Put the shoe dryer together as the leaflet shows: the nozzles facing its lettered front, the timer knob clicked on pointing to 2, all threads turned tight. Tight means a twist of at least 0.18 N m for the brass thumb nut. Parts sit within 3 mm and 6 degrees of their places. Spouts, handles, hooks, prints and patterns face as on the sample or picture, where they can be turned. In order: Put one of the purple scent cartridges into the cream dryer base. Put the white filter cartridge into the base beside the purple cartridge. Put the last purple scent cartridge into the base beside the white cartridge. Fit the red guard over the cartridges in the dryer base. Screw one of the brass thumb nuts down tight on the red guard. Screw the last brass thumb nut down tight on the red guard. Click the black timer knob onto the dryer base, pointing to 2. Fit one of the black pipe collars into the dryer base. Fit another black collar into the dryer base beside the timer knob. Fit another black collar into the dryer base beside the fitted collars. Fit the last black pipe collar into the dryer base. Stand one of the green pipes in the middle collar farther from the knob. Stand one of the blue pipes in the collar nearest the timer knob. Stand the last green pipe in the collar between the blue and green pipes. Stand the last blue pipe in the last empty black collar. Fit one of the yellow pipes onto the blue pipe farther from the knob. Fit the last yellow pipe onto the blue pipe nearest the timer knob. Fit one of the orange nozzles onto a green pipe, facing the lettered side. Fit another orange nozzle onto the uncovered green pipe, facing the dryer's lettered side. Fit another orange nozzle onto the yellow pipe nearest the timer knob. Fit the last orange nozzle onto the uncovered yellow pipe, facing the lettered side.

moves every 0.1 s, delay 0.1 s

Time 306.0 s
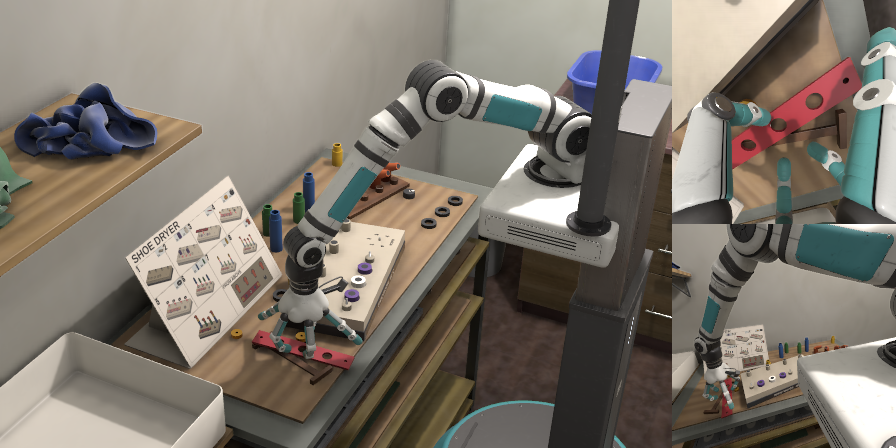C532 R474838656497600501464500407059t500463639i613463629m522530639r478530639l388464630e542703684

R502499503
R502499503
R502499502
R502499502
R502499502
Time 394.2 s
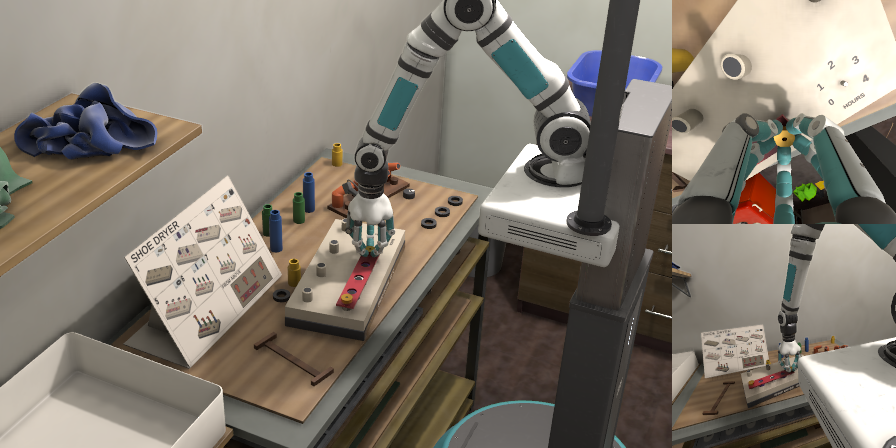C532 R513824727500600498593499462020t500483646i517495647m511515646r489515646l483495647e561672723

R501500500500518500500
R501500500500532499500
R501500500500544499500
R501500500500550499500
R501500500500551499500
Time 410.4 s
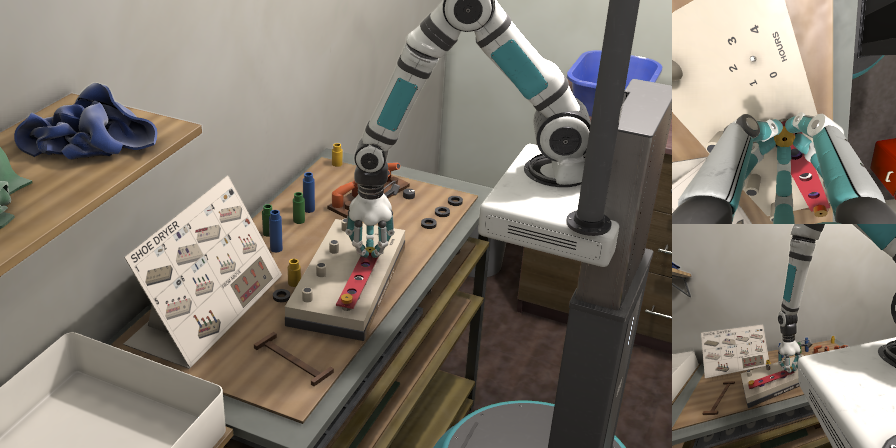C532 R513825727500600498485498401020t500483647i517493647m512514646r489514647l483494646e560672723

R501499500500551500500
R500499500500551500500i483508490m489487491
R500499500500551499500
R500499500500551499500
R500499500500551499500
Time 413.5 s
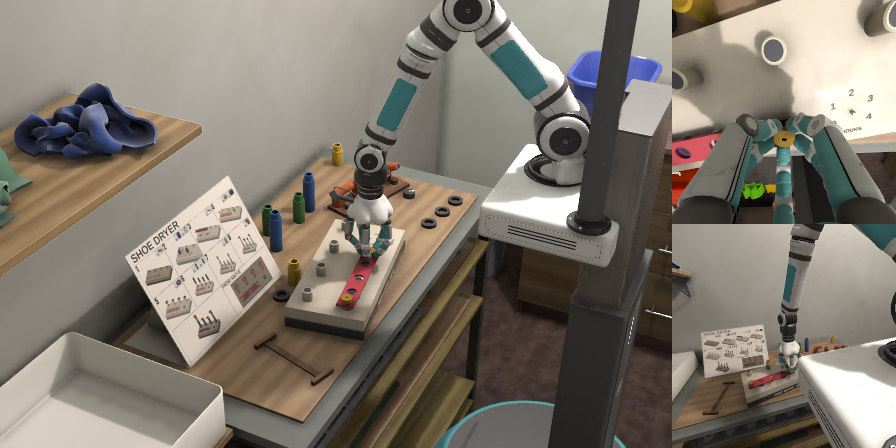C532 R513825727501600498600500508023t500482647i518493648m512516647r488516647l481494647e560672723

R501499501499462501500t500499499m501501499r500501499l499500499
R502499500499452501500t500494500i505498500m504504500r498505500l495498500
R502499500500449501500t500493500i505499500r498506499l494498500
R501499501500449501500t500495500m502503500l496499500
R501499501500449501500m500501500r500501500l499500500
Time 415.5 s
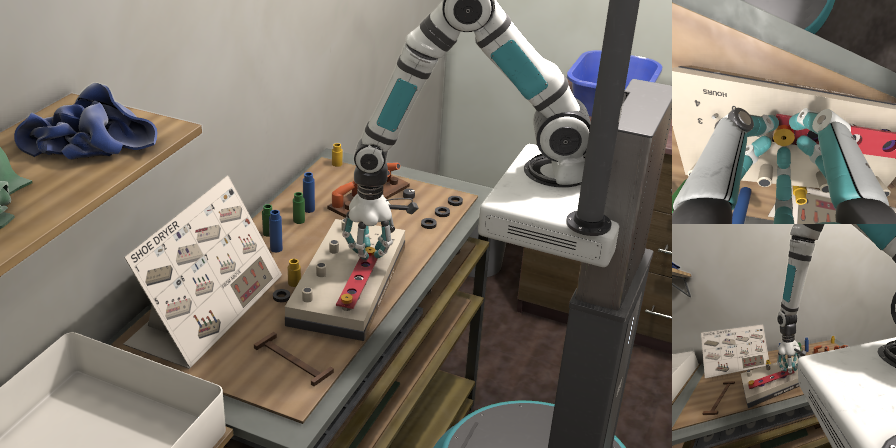C532 R513825727500600498417499444034t500476646i523492647m515520647r485520646l476493646e560672723

R501499500499449501500
R501499501500449502500
R501499500500449502500
R501499500500449501500
R501499500500449501500
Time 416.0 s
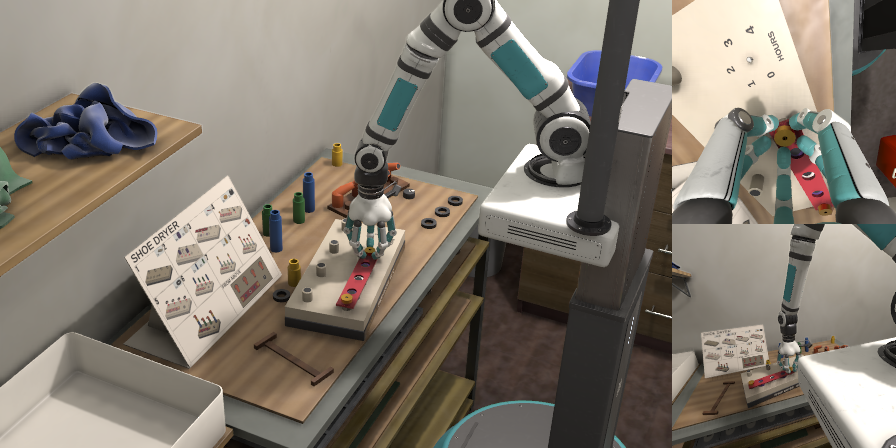C532 R513825727500600498500498400034t500476646i523492647m515520647r485520646l476493646e560672723

R502500501500449501500
R502499501500449501500
R501499500500449501500
R501499500500455501500
R502499500500475501500
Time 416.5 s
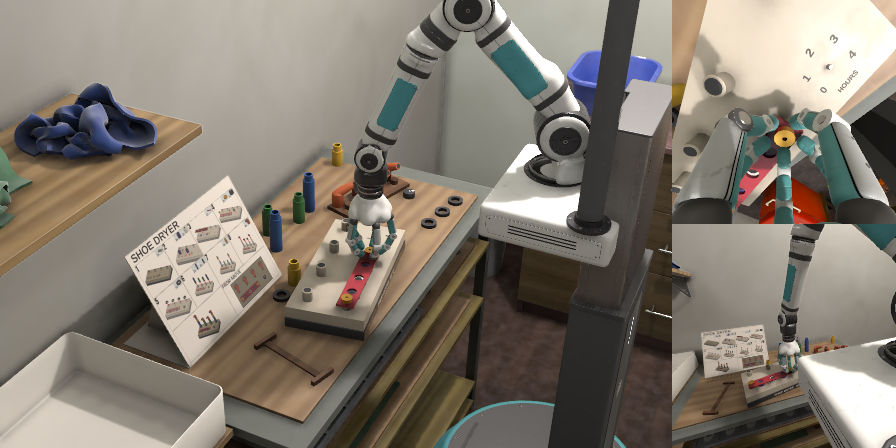C532 R512825727500600498583499445034t500476646i523492647m515520647r485520646l476493646e560672723

R502499501
R501499501500499500500
hold
hold
R501499500499502500500t500502500i497501500m499498500r501498500l502500500
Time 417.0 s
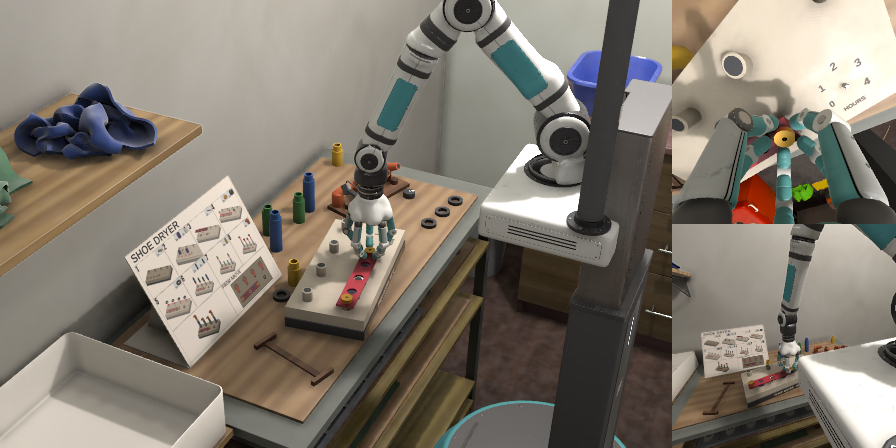C532 R513825727500600498594499465034t500476646i523492647m515520647r485520646l476493646e560672723

R501499500499505500500t500504500i495502500m497496500r503496500l504501500
R502499501500510500500t500504500i495502500m497496500
R502499500500516500500t500504500i495502500m497496500r503496500l504501500
R501499500500530500500t500504500i494502500m497496500r503496500l504501500
R501500500500544499500t500504500i499501499m498498500r503496500l504501500
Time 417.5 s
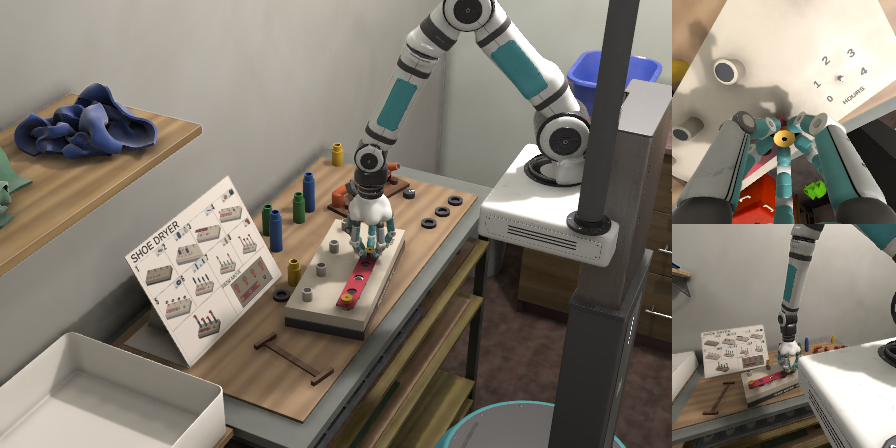C532 R513825727500600498587499451025t500480646i519493647m512516647r488516647l480493646e560672723

R501500500500550499500m499500499r500499500l504502500
R501500500500551499500t500503498i492504496m495494497r504495497l505502498
R501500500500550499500t500507496i485506493m491489493r507490493l510503494
R501500500500550499500t500512493i479508489m487484489r510485490l515505490
R501499500500551499500i481507489m488486490
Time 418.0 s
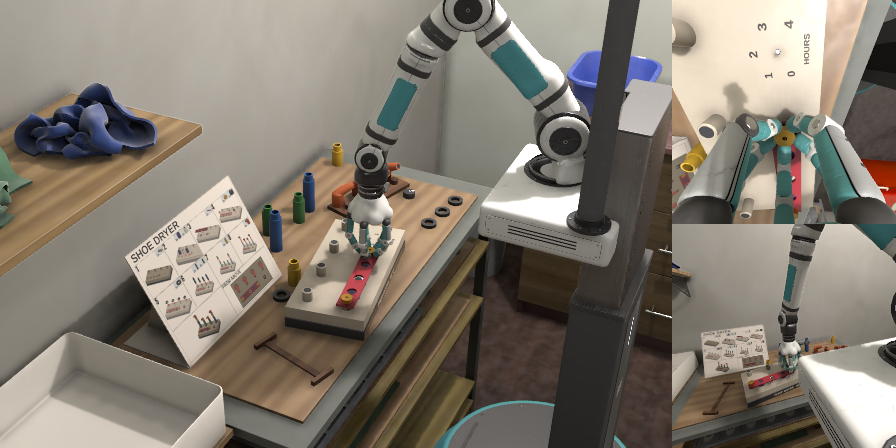C532 R513825727500600498515498401020t500482646i518493647m512515647r490515647l483494647e560672723

R501499500500551499500t500511494
R500499500500551499500r510487491
R500499500500551499500
R500499500500543499500
R500499500500529500500
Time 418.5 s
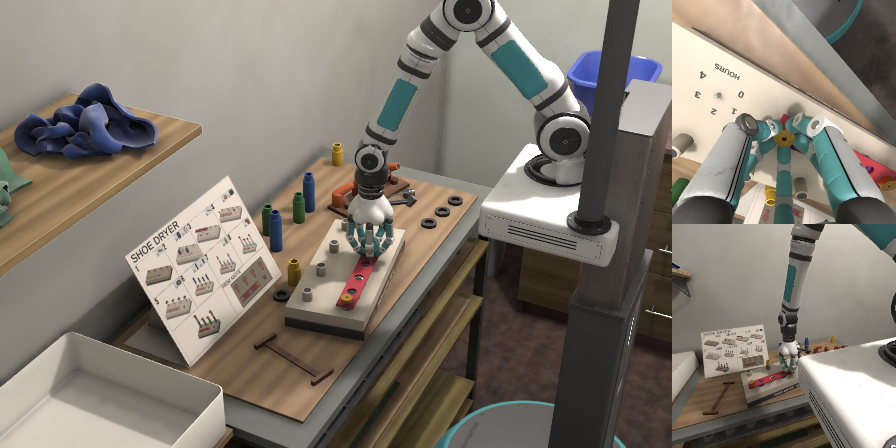C532 R513825727500600498426499432019t500483646i517493647m512514647r490514646l483494646e560672723

R500499500500520500500
R500499500500517500500
R500499500500517500500
R500499500500517500500
R500499500500521500500
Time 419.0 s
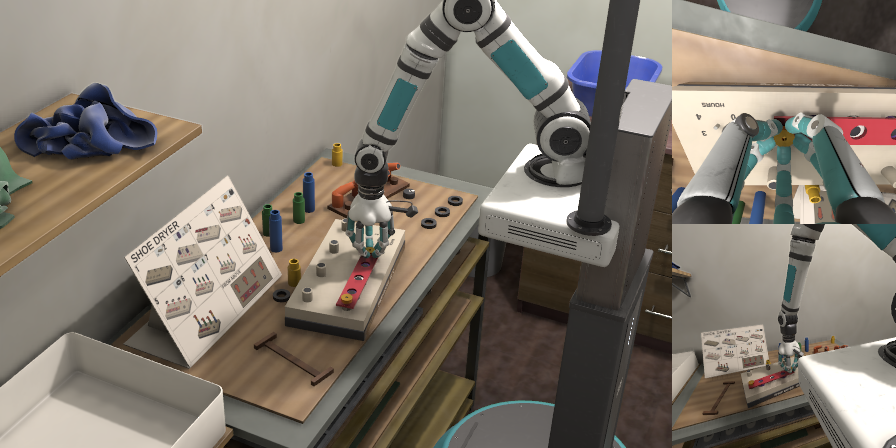C532 R513825727500600498405500470019t500483646i517493647m512514647r490514646l483494646e560672723

R500499500500533500500
R500499500500545500500m488488490l515504491
R500499500500550499500
R500499500500551499500
R500499500500551499500
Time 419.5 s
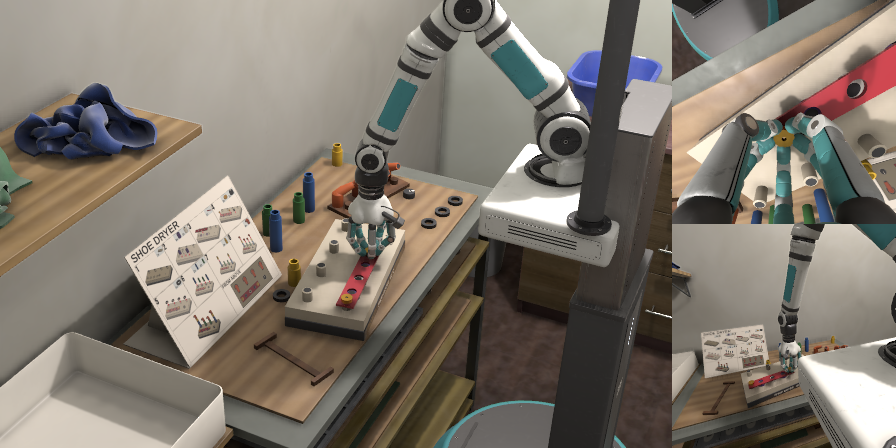C532 R513825727500600498407501537019t500483646i517493647m511514646r489514646l483493646e560672723

R500499501500551499500
R500499501500551499500
R501499500500550500500
R501499501500550500500i482506490m489488492r511488491l515506491
R501499501500551499500
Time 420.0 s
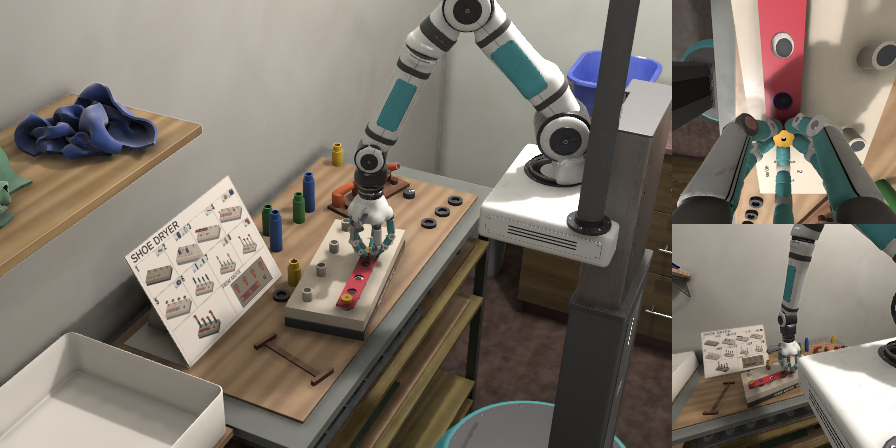C532 R513825727500600498479502598019t500483646i517493647m511514646r489514646l483493646e560672723

R500499500500551499500
R500499500500551499500
R501499501500551499500
R501499501500551499500
R501499500500551499500
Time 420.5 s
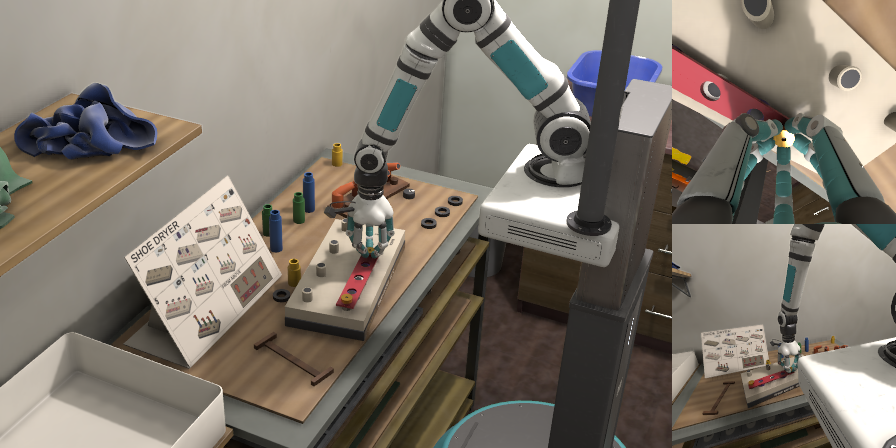C532 R513825727500600498569501573019t500483646i516493647m511514647r489514646l482494646e560672723

R501499500500551499500
R501499500500541500500
R501499500500520500500
R501499500500505500500t500509495i485505492m490489493r510489493l513504493
Rt500508496i487505493m491491494r508491494l511504494
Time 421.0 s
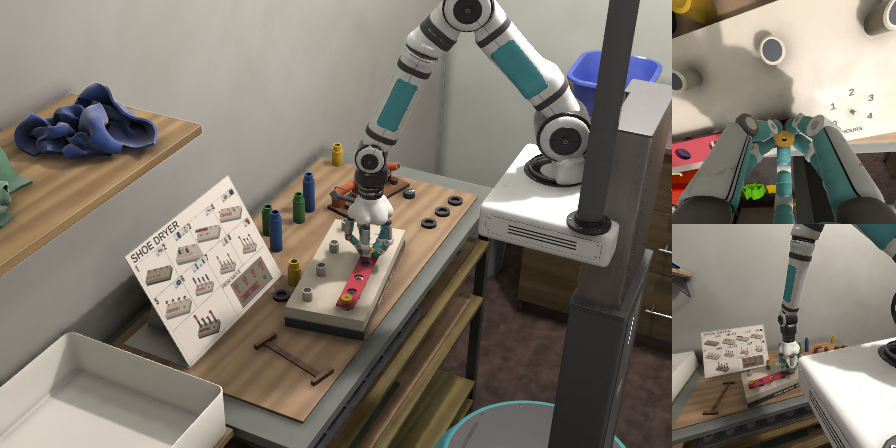C532 R513825727500600498600500505019t500483646i517493647m511514647r489514646l483494646e560672723

Rt500509495i486505492m490490493r509489493l512504493
Rt500505497i492503496m494494496r505494496l507502496
R501499500500498500500t500501500i499500500m499499500r501499500l501500500
R501499500500495500500t500499500i500499500m500501500r500501500l499500500
R501499501499491500500i500500499
R501499501499481501500t500499499i500500499m500500499r500500499l499500499
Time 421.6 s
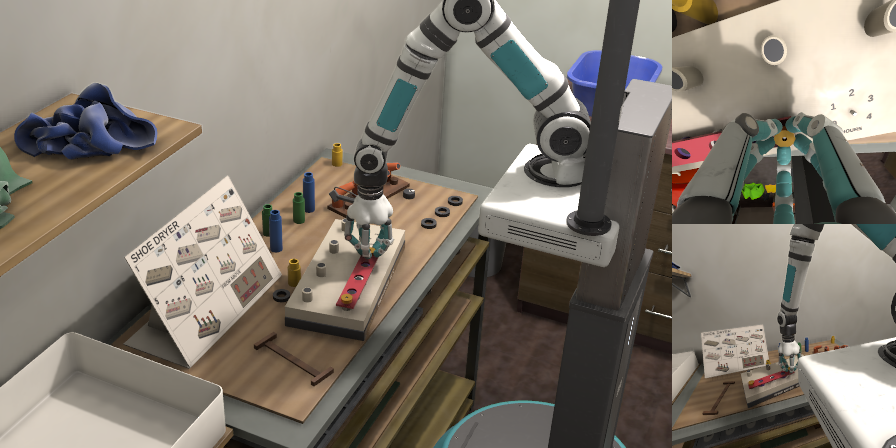C532 R513825727501600498600500508022t500482647i518493648m512516648r488516647l481494646e560672723

R502500500500465501500i501499499m501500499r500501499
R502499500500453501500t500496500i504498500m503503500r498504500l496499500
R501499501500449501500t500495501i506498500m504505500r498505500l495498501
R501499501500449501500i504499500m502503500l497499501
R501499500499449501500i502500500r499501500
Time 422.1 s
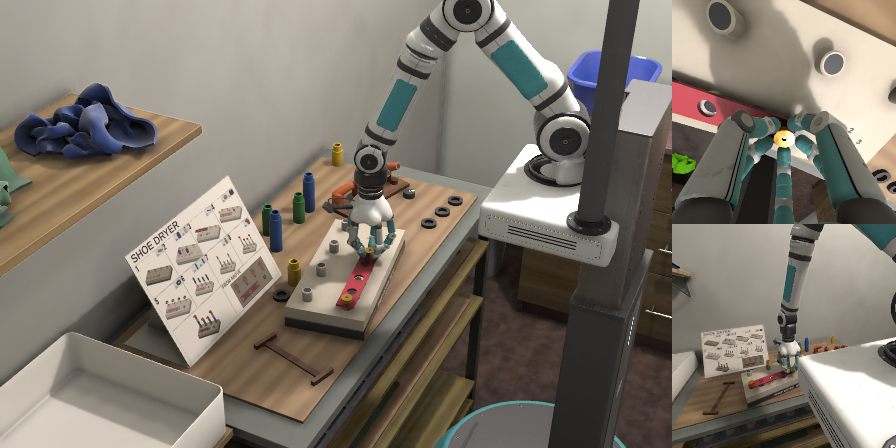C532 R513825727501600498572501569030t500478646i522492647m514519647r486519647l478493646e560672723

R502499500499449501500t500499500
R502499501500449501500t500499500i500501500
R501499501500449501500
R501499500500449501500
R501499500500449501500
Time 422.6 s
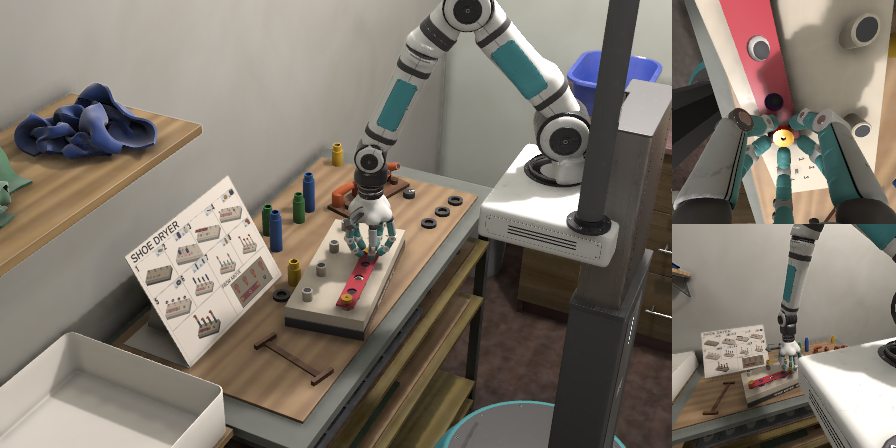C532 R513825727501600498483502598034t500476647i524492647m515520647r485520647l477492647e560672723

R501499500499449501500
R501499501499449501500
R502500501500449501500
R502500500500449501500
R501499500500449501500
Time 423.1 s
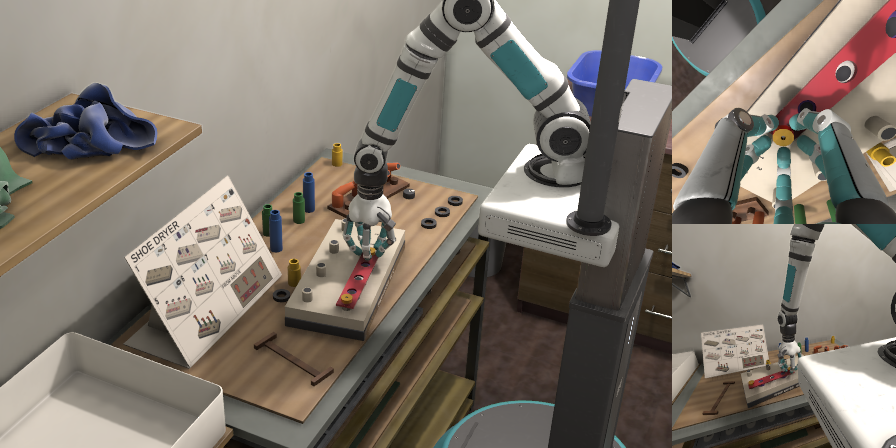C532 R513825727500600498409501541034t500476647i524492647m515520647r485520647l477492647e560672723

R501499501500449501500
R501499501500449501500
R501499500499449501500
R501499500499449501500
R501499501500449501500
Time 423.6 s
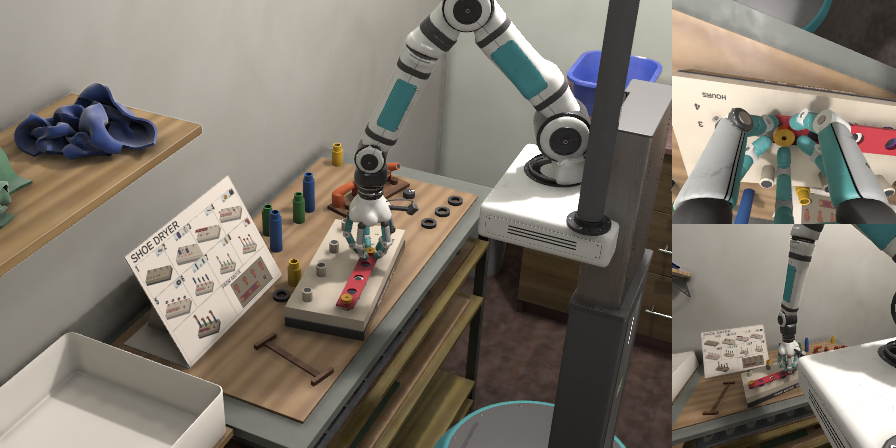C532 R513825727500600498415499447034t500476647i524492647m515520647r485520647l477492647e560672723

R502499500500449502500
R502499500500449502500
R501499501500449501500
R501499501500449501500
R501499500500449501500
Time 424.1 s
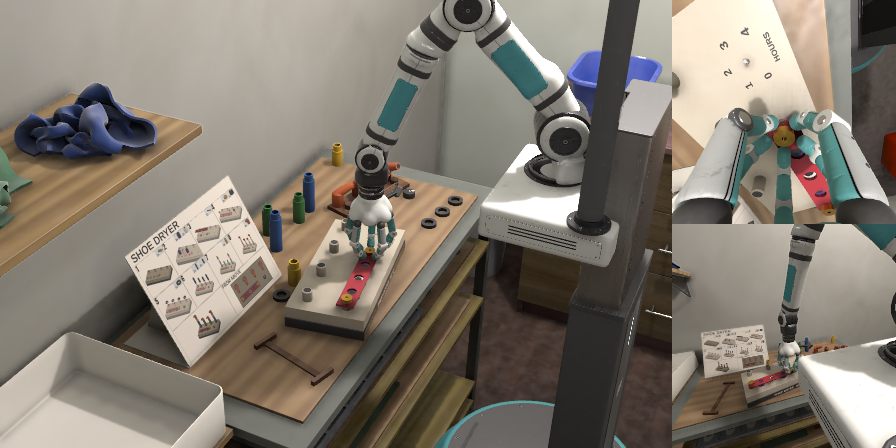C532 R513825727500600498497498400034t500476647i524492647m515520647r485520647l477492647e560672723

R501499500500449501500
R501499500500449501500
R502499500500449501500
R502499501500452501500
R501499501500470501500
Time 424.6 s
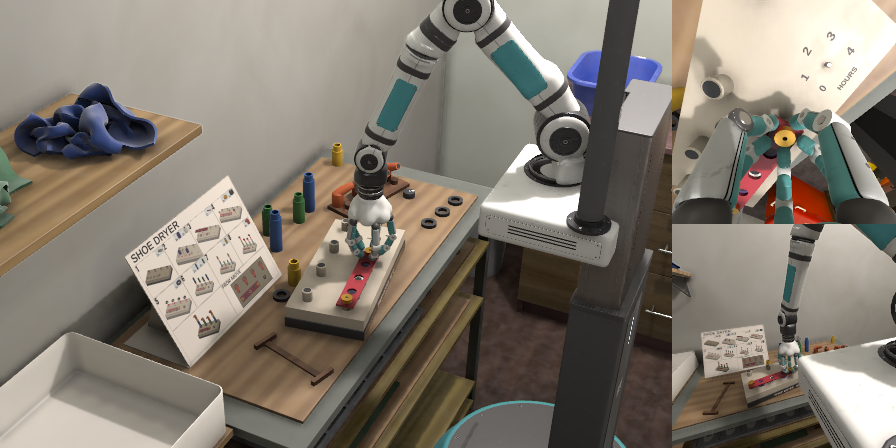C532 R513825727500600498581499441034t500476647i524492647m515520647r485520647l477492647e560672723

hold
hold
hold
R502499500499502500500t500504500i496501500m497497500r502497500l503501500
R502499500499505500500t500505500i495502500m497496500r503496500l505502500
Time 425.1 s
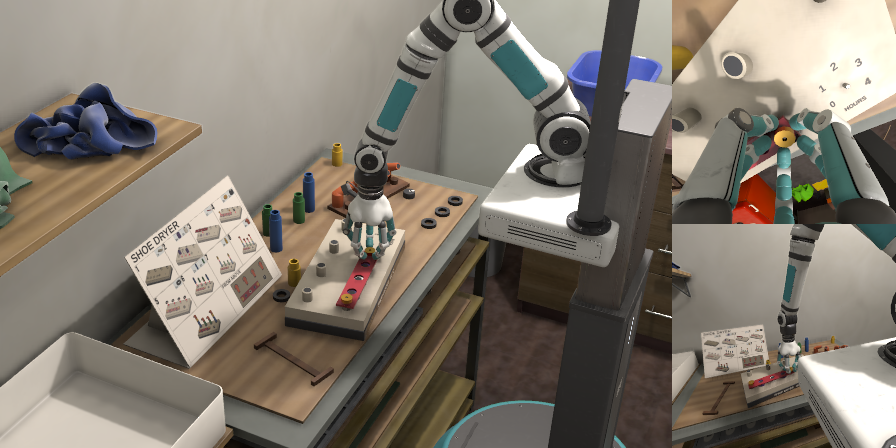C532 R512825727500600498594499465034t500476647i524492647m515520647r485520647l477492647e560672723

R501499501500510500500t500505500i494502500m497495500r503496500l505502500
R501499501500516500500t500505500i494502500m497495500r503495500l505502500
R501499500500530500500t500505500i494502500m496495500r503496500l505502500
R501499500500544499500t500503500i499501499m499499499r501499499l501500499
R501500500500549499500t500504497i492503495m494494495r504494496l508501496
